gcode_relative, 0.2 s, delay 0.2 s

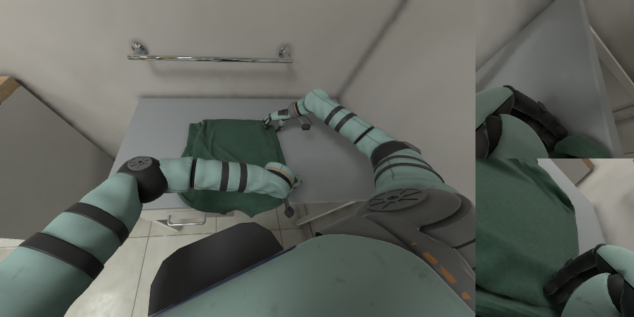R 508 -367 207, 7 10 -99, 57 81 12, 33, tips 11 12 105, 18 58 106, 3 59 106. L 236 -284 204, 0 1 -100, -18 98 1, 24, tips 12 -19 105, 18 -54 106, 3 -56 105. Base. Head -22 52. Camera 127 -28 734, 47 -23 -85, -37 -93 5

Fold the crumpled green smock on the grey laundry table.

T1 G91 G1 X0.9 Y1.4 Z0.8 A0.0 B0.0 C0.0 S15.9
T1 M100 (thumb) -0.2 1.1 0.0
T1 M100 (index) 0.0 -3.8 0.1
T1 M100 (middle) 0.0 -2.9 -0.2
T2 G91 G1 X0.8 Y1.2 Z0.4 A0.0 B0.0 C0.0 S15.7
T2 M100 (index) 0.0 3.9 -0.4
T2 M100 (middle) 0.0 2.6 -0.1
